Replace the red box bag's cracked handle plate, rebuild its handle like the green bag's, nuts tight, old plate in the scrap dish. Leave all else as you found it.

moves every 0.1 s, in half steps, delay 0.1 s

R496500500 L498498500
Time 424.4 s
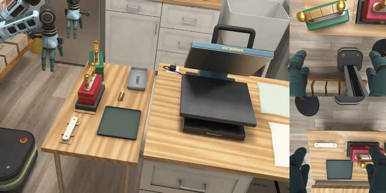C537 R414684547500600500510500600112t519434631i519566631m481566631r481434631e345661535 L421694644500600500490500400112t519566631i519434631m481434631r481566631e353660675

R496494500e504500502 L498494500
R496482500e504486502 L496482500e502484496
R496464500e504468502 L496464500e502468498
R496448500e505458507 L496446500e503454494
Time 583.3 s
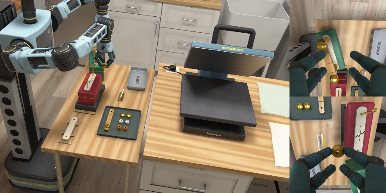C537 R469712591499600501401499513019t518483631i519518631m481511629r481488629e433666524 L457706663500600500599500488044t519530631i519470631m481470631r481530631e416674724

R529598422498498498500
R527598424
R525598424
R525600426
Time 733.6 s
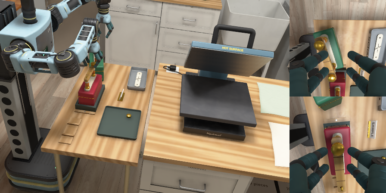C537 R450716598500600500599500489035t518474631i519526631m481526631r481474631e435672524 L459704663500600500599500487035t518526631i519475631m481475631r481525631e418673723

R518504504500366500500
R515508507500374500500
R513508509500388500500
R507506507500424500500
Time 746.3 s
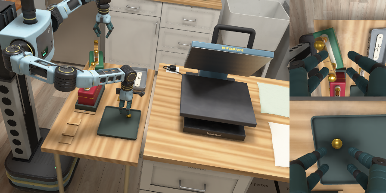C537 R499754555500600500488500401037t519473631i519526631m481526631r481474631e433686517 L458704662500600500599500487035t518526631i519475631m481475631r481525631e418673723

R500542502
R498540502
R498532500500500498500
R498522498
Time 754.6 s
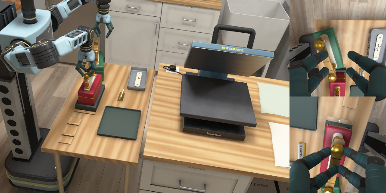C537 R447717578499600500400499504018t519483630i519517630m481506627r481495627e418653507 L459704662500600500599500487035t518526631i519475631m481475631r481525631e418673723

R517500490500638498500e487472509
R513498485500638500500i500479491m500491496e483470508
R512498483500636500500
R508498481500628500500
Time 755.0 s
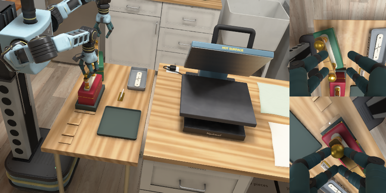C537 R450717576500600500435500576018t519483630i519517630m481506627r481495627e416648509 L458704663500600500599500487035t518526631i519475631m481475631r481525631e418673723

R504500482500612498500t500510497i500483494m500493497r500507497
R499500488500576500500t500503499i500494498m500498499r500502499
Rt500499500i500501500m500501500r500499500
Rt500497500i500503500m500503500r500497500
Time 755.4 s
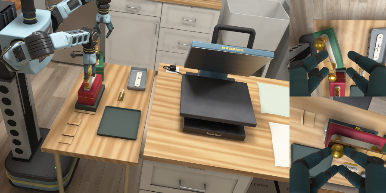C537 R451717574500600500490500599019t519482630i519517630m481507627r481494627e413645509 L458704662500600500599500487035t518526631i519475631m481475631r481525631e418673723

Rt500495500i500505500m500505500r500495500
Rt500492500i500509500m500513502r500486502
R498498498500500498500t500494500i500506500m500514503r500485503
Rt500498500m500512503r500487503
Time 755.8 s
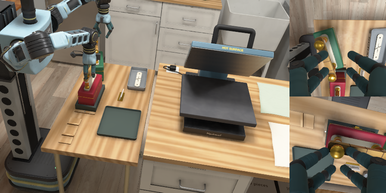C537 R451717574500600500492500600033t519475630i519524630m481515628r481486628e413644510 L458704662500600500599500487035t518526631i519475631m481475631r481525631e418673723

R498498500500496500500m500508502r500492502
R498492504500468500500r500495501
R495486510500434500500t500500501i500500501m500503501
R491488513500400500500
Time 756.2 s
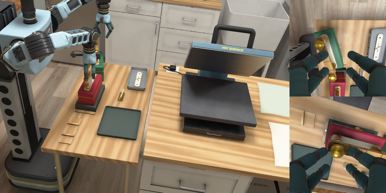C537 R451717574500600500482500598035t519474630i519526630m481524631r481475631e413645509 L458704662500600500599500487035t518526631i519475631m481475631r481525631e418673723

R489492515500380500500
R485496515500368500500e516522498
R483498512500364500500e514520497
R479500510500364500500e511520493
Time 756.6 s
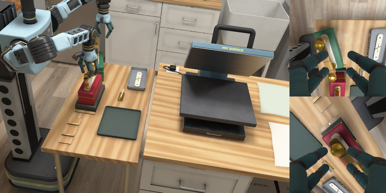C537 R449715576500600500429500570036t519474631i519526631m481525631r481475631e416648509 L458704662500600500599500487035t518526631i519475631m481475631r481525631e418673723

R477500506500364500500
R476500500500364500500
R476500496500364500500
R477500492500364500500
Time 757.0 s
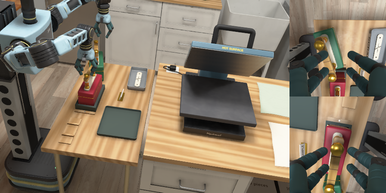C537 R446715578500600500400500496036t519474631i519526631m481526631r481475631e417652507 L458704663500600500599500487035t518526631i519475631m481475631r481525631e418673723

R479500488500364500500e500526480
R483500484500362500500e496524480
R486500481500362500500e494524479
R490500479500362500500e496526480
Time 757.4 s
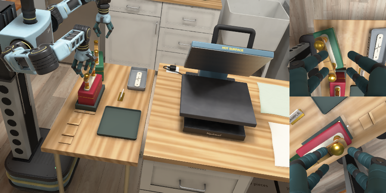C537 R443715576500600500444500417036t519474631i519526631m481526631r481475631e417657504 L458704662500600500599500487035t518526631i519475631m481475631r481525631e418673723

R492498479500364500500e496528480
R498500478500364500500e496528482
R502500478500364500500e496528482
R506500480500364500500e497526486
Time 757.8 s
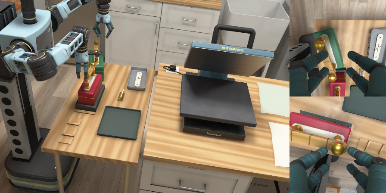C537 R442715573500600500512500401036t519474631i519526631m481526631r481475631e416661500 L458704662500600500599500487035t518526631i519475631m481475631r481525631e418673723

R510500481500362500500e501526490
R513498485500362500500e503522494
R515500487500362500500e504520496
R519500492500364498500
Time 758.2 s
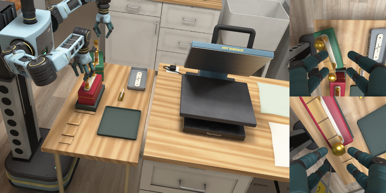C537 R444715570500600500581500442036t519474631i519526631m481526631r481475631e416666498 L458704662500600500599500487035t518526631i519475631m481475631r481525631e418673723

R518500496500364498500
R518500502500364498500
R518502506498364500500e517514512
R515506507498372500500e517512514
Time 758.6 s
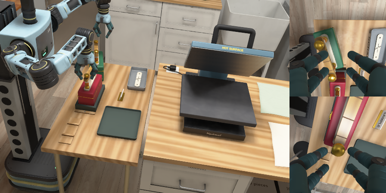C537 R448716569500600501595500530036t519474631i519526631m481526631r481475631e418670498 L458704662500600500599500487035t518526631i519475631m481475631r481525631e418673723

R513508509500388500500e515508513
R507506507500426500500e509508507
R502502504500462498500e506506505
hold
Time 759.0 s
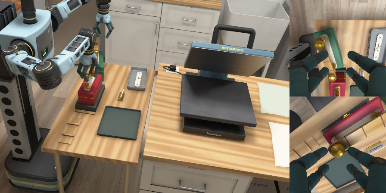C537 R450717570500600500562500578036t519474631i519526631m481526631r481475631e420671500 L459704662500600500599500487035t518526631i519475631m481475631r481525631e418673723

hold
hold
R500500498
Rt500507500i500494500m500494500r500505501
Rt500512500i500488500m500489500r500511501
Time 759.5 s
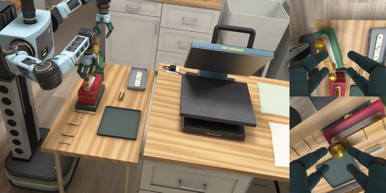C537 R450717571500600500560500580036t519474631i519526631m481526631r481475631e420672501 L458704662500600500599500487035t518526631i519475631m481475631r481525631e418673723

Rt500506500i500494500m500494500r500506501
R498500500t500505498i500491498m500492498r500508498
Rt500509496i500485494m500486495r500513495
Rt500515494i500477490m500479491r500520491
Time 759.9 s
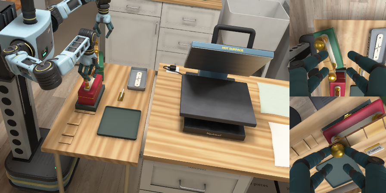C537 R450717570500600500560500580021t519481631i519519632m481517631r481482631e420672501 L458704662500600500599500487035t518526631i519475631m481475631r481525631e418673723

R498498498500506500500t500515494r500517492
R492498495500538500500t500516494i500477490m500488494r500512494
R489498491500578500500m500490495r500510495
R483498488502612500500
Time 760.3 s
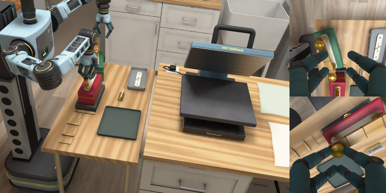C537 R450717570500600500562500579018t519483631i519517631m481505627r481494627e420672500 L458704662500600500599500487035t518526631i519475631m481475631r481525631e418673723

R479498490502632500500e483482488
R474498494500642500500
R474498500500646502500
R476498504500648500500
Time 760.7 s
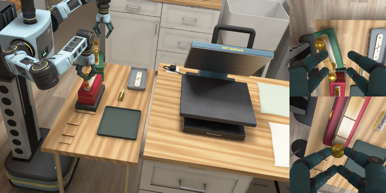C537 R447717569500600500599500513018t518483630i519517631m481505627r481494627e418669498 L458704662500600500599500487035t518526631i519475631m481475631r481525631e418673723

R477498508502648500500e494480501
R479498512500648500500e497476506
R482498516502648500500e499474510
R486498519500648500500e503476512
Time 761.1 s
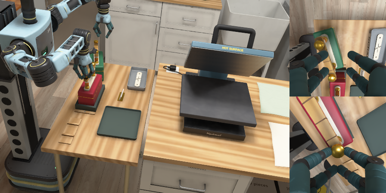C537 R443717570500600500573500432018t518483630i519517631m481505627r481494627e417666498 L458704662500600500599500487035t518526631i519475631m481475631r481525631e418673723

R490498521500648500500e506474519
R496498522502648500500e506474521
R502498522502646500500e506472521
R506498521502646500500
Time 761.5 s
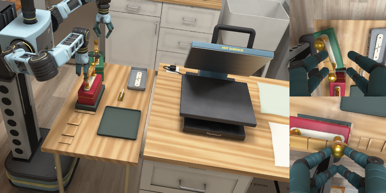C537 R442717574500600500493500400018t518483630i519518631m481505627r481494627e417662501 L459704662500600500599500487035t518526631i519475631m481475631r481525631e418673723

R510498519500648500500
R515498515500648500500
R517498512500648500500e500472520
R518498506500646498500e496470518
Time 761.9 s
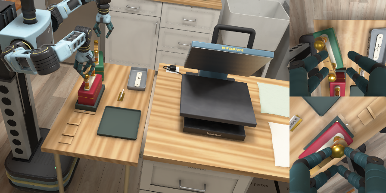C537 R444717577500600500425500434018t518483630i519517631m481505627r481494627e419657505 L459704662500600500599500487035t518526631i519475631m481475631r481525631e418673723

R520498502500646498500e495470516
R518498496500648500500e493474511
R519498492500648500500e491476509
R517498486500648500500e487476507
